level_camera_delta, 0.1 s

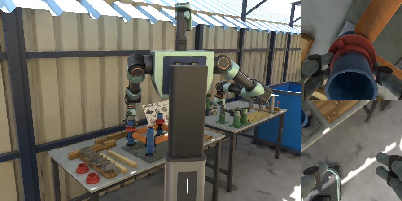R 494 508 1810, -4 95 29, 99 0 14, 73, tips 0 -46 145, 12 45 147, -12 45 147. L -155 638 1916, -1 100 1, 94 1 -33, 49, tips 0 34 145, 12 -33 146, -12 -31 146. Base. Camera 827, 0 22 98, 100 -1 0

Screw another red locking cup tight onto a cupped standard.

R499500502500500500499t500499500i500500500m500501500 L500509500499545500485t500470490i500524493m500524494 B500500500
